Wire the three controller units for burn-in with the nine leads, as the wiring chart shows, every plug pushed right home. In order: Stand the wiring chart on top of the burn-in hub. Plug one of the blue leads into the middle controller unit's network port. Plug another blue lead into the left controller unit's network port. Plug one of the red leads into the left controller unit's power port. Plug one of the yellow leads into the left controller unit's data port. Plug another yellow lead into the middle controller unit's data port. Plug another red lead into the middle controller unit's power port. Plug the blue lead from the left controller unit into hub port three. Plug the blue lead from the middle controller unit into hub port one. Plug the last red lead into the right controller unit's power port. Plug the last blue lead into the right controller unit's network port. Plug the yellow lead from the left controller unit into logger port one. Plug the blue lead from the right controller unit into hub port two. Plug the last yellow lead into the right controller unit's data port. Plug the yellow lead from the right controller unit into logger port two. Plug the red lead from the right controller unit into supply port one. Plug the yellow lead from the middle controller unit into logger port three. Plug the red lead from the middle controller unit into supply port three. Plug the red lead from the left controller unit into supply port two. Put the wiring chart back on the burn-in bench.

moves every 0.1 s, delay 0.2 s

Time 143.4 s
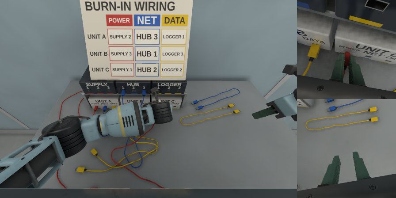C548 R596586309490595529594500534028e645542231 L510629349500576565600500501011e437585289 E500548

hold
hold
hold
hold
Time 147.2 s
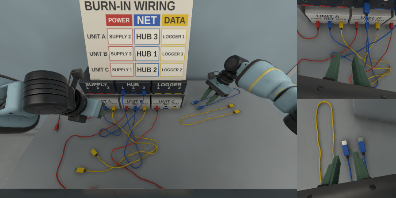C548 R575623354463591484460500592028e603562288 L448591313510591541597500476025e369557265 E500548

L449499494495504501500
L449496496496504502500
L450493498496503502500
L454492499496503501500
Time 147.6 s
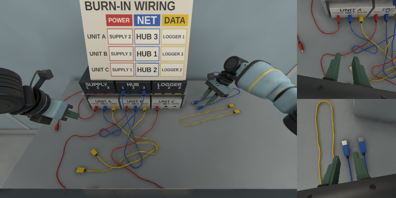C548 R575623354463591484460500592028e603562288 L425590311511593535596500470025e357549244 E500548

L461491500497503501500
L472493500
L483496501499501501500
L492498500
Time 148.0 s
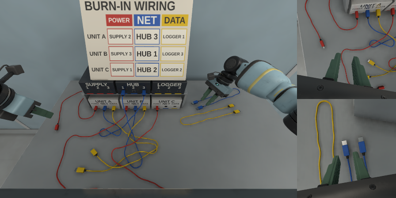C548 R575623355463591484460500592028e603562288 L405587310511595530594500466025e354544232 E500548

L498500500
hold
hold
R499503499
R498508499
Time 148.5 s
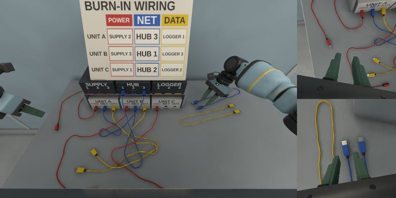C548 R575623354463591484460500592028e603562288 L403586310511595529594500465025e354543231 E500548

R497514498
R496517497500501500500
R495517497
R495514498
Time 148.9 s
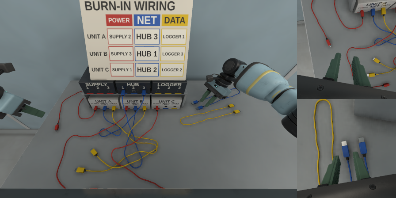C548 R574627354463591484461500592028e603564287 L403586310510595529594500465025e354543231 E500548

R496510498
R498506499
hold
hold
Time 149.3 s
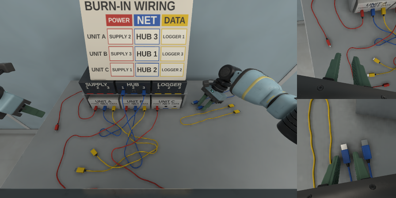C548 R572633353463591484461500592028e602567287 L403586310510595529594500465025e354543232 E500548

R499502500500500500472
hold
hold
hold
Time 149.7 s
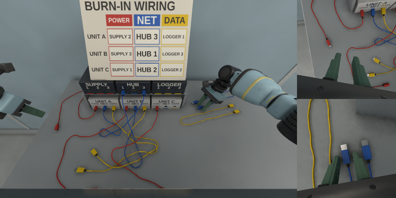C548 R572633353463592485461500592017e602567287 L403586310510595529594500465025e354543232 E500548

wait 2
R500499500
R500494500
R500485500
R500478500500502500500
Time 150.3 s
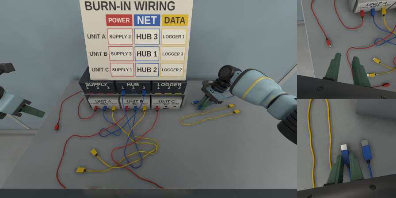C548 R572632353463592485461500592014e603566287 L403586310510595529594500465025e354543231 E500548

R500471499500504500500
R500466499500507500500 L500500500
R500460500500511501500e517482494
R500457500500513501500e517480493
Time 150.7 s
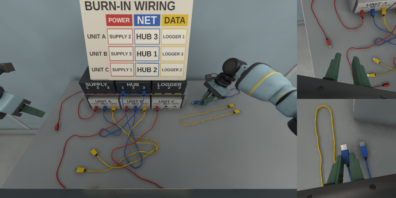C548 R572619353462592487467499594014e608562285 L403586310510595529594500465025e354543231 E500548

R500456499500515500500e517482492
R500458497499516500500e516484491
R500464491500516501500
R499471484500516501500
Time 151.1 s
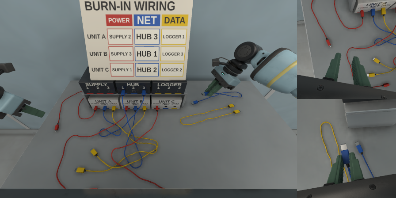C548 R572600352460592496489500599014e615553281 L403586310510595529594500465025e354543231 E500548

R498483473500516501500
R497491464500516501500
R497497458499516501500
R496500456499515501500
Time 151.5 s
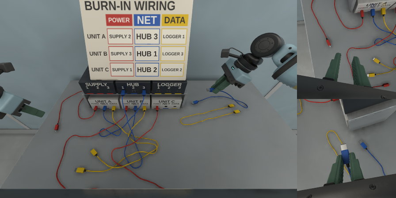C548 R571591341460591507514499599014e627551270 L403586310511595529594500465025e354543231 E500548

R493501459500515501500e521493467
R488501464500516500500
R479500473499516500500
R470501483499516501500
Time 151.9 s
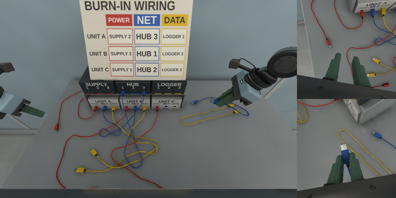C548 R567591322463591518541499591014e636549256 L403586310510595529594500465025e354543232 E500548

R461501492500516501500
R456500498500516501500
R454499500500516500500
R455500502500517500500e471504538
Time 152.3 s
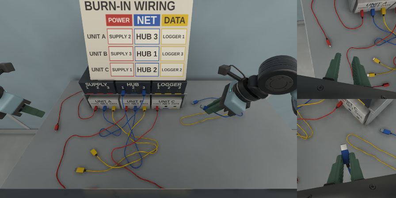C548 R552591319467591525559500580014e632551263 L403586310510595529594500465025e354543232 E500548

R457500507500517501500e467502538
R461499514500517501500
R467501522500517500500
R473503529501516500500
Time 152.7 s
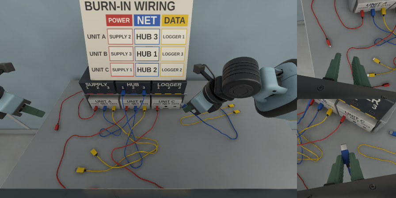C548 R533591322474591532578500563014e618553280 L403586310510595529594500465025e354543232 E500548

R480511527501516500500
R487520522500517501500
R492532513500517501500
R497541506501517500500
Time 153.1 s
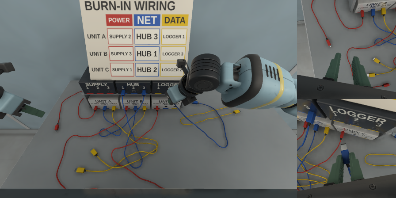C548 R523598334484591538593500538014e604556289 L403586310510595529594500465025e354543232 E500548

R499546502501517500500e489522500
R500546501500516501500
R500541503500514501500
R500536506500512500500
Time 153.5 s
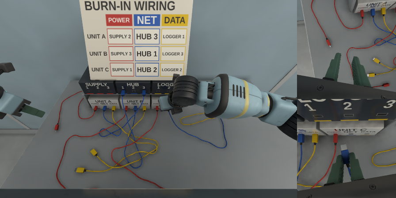C548 R522616335494591540599500516014e598566289 L403586310510595529594500465025e354543232 E500548

R500526509500509500500
R500518510500506500500
R500510509
R500505505500501500500
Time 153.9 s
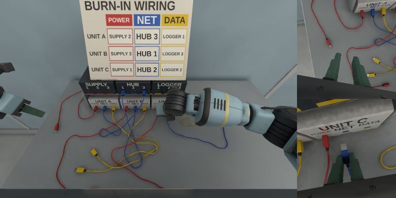C548 R523629339500591541600500501014e593573289 L403586310510595529594500465025e354543231 E500548

R500502503
hold
hold
hold
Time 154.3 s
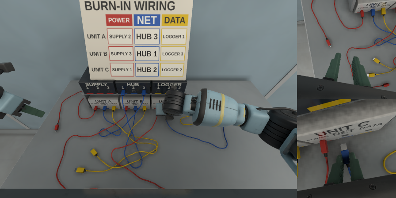C548 R523630341500591541600500500014e593573289 L403586310510595529594500465025e354543232 E500548

R501499501
R502499503500501500500
R504498505
R504498507499501500500
R503499509e499494502
R501499509
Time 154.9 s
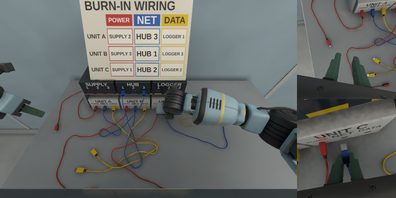C548 R524629343501592540600500499014e593573289 L403586310510595529594500465025e354543232 E500548

R501500508
R500501507
R501500509
R501500511
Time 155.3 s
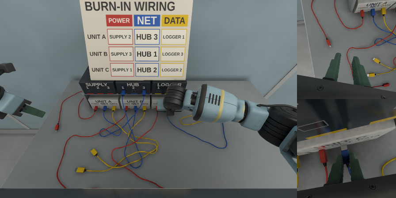C548 R524629346501592540600500499014e592572290 L403586310510595529594500465025e354543232 E500548

R501500511
R501500513
R500500511
R501500512
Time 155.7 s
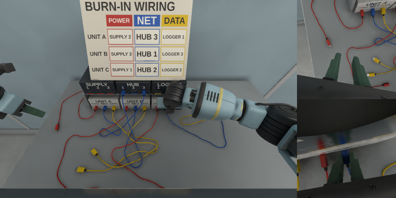C548 R524629349500592539600500499014e590571291 L403586310510595529594500465025e354543232 E500548

hold
hold
hold
hold
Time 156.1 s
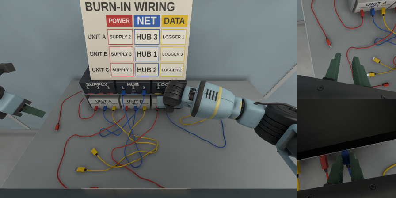C548 R524629349500593538600500499015e590571292 L403586310510595529594500465025e354543232 E500548

R501499507
R501499504
R501499503
R500499503502500500515
R500499504502500500514
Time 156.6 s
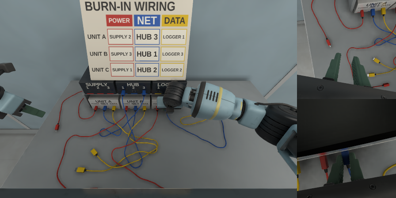C548 R524629349500592539600500499016e591572291 L403586310510595529594500465025e354543232 E500548

hold
hold
hold
hold
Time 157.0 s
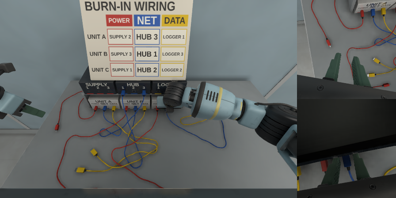C548 R524629350500592540600500499028e590572291 L403586310510595529594500465025e354543232 E500548

R501497497 L502500499500497500505
R501492494 L505501498500492500500
R501485491 L509501496500487500500
R502479487499499500500 L512502494500481500500
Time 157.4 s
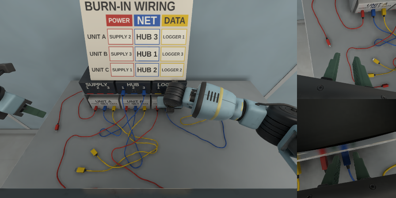C548 R525628348500592540600500499028e591571290 L404587310509595530596500471030e354544232 E500548

R507473485499498500500e514485500 L516503493500476500500
R511468484499497500500 L519503492500474500500
R518464485499496500500 L522503490500473500500
R523462487498496499500 L524504489500472499500e512510532
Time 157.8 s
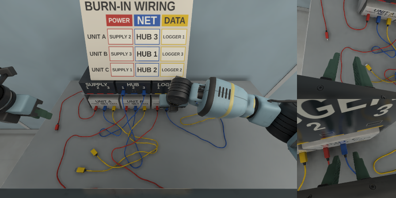C548 R527616342499592540600500502028e598565290 L411588307498595531600501504030e356547239 E500548

R525462488498495499500 L527505487500473499500
R527462488498495500500 L530506486500473500500
R531468487498495500500 L533509485500474500500e525516545
R534476485498495499500 L533514485500476500500e527509542
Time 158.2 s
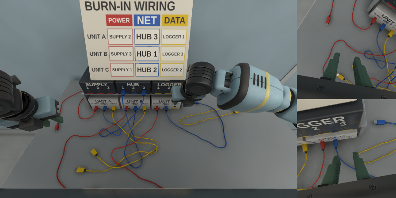C548 R538598336496593538600500509028e609557285 L423590301486595528589500545030e362553255 E500548

R538484483498495499500 L531522486500480500500e525503536
R542490481498495500500 L528529487500484500500e523500531
R544495480498495500500 L525535488500488499500e521500525
R544496480498495500500 L522538489500492499500e519501521
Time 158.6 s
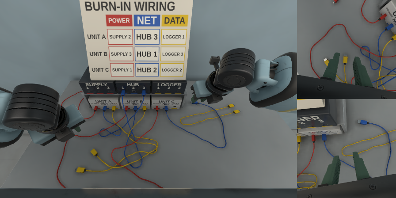C548 R555590328494593535598500517028e624552273 L437599295478595522571500570030e373555271 E500548

R545496480498494499500 L517537492499496499500e516508514
R545496480498494499500 L511534495499498500500e512516507
R544496480498495500500 L506528497500499500500e507515501
R544497480498495500500 L503522499e503512499
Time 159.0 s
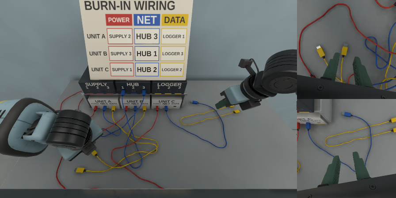C548 R574588319492594532597500526028e637548254 L444615291476595520565501576030e381559278 E500548

R540497482499496499500 L501515500
R534498485499496499500 L499509500
R524498490 L499504501
R515499494499499500500
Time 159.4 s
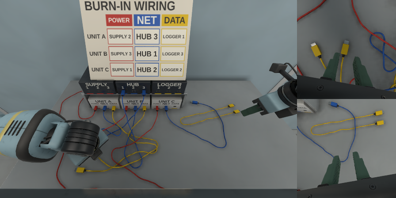C548 R592587311490595530594500533028e644543235 L445622291476595520565501576030e382563278 E500548

R507499497 L500500500
hold
R500500500
hold
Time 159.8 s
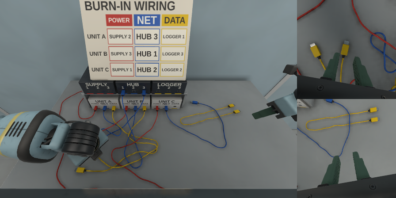C548 R596586309489595529594500534028e645542230 L445623291476595520565500576030e382563277 E500548

hold
L499503500
L497508501
L495514501500499500500
L494518502
L494518502
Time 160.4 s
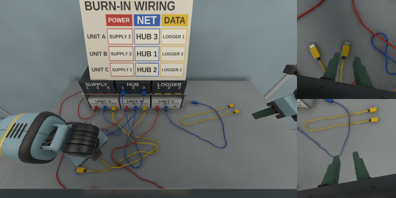C548 R596586309489595529594500534028e645542231 L444626291476595520565500576030e381564276 E500548

L496515502
L497511502
L498507501
hold
